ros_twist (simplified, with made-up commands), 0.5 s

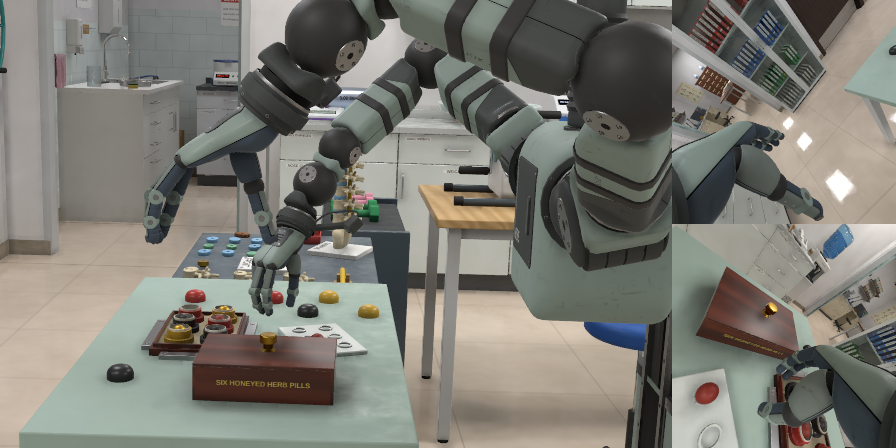R 464 -210 77, 0 0 -100, 60 80 -1, 42, tips 13 12 104, 20 66 106, 5 66 105, -8 33 55. L 468 377 309, 0 0 -100, -100 0 0, 81, tips 13 10 103, 18 -89 104, 3 -89 105, -11 -90 102. Base. Camera 329 1215 482, 3 -98 -19, -100 -4 3

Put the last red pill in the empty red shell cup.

right_twist: {linear: {x: -0.114, y: -0.002, z: -0.021}, angular: {x: 0.00, y: 0.00, z: 0.00}}
right_gripper: {position: 0.042}
right_thumb: {thumb_x: 0.000, thumb_y: 0.000, thumb_z: 0.000}
right_index: {index_x: 0.000, index_y: 0.000, index_z: 0.000}
right_middle: {middle_x: 0.000, middle_y: 0.000, middle_z: 0.000}
right_ring: {ring_x: 0.000, ring_y: 0.000, ring_z: 0.003}
left_twist: {linear: {x: 0.000, y: -0.001, z: 0.000}, angular: {x: 0.00, y: 0.00, z: 0.00}}
left_gripper: {position: 0.081}
left_thumb: {thumb_x: 0.000, thumb_y: 0.000, thumb_z: 0.000}
left_index: {index_x: 0.000, index_y: 0.000, index_z: 0.000}
left_middle: {middle_x: 0.000, middle_y: 0.000, middle_z: 0.000}
left_ring: {ring_x: 0.000, ring_y: 0.000, ring_z: 0.000}
cmd_vel: {linear: {x: 0.000, y: 0.000}, angular: {z: 0.000}}
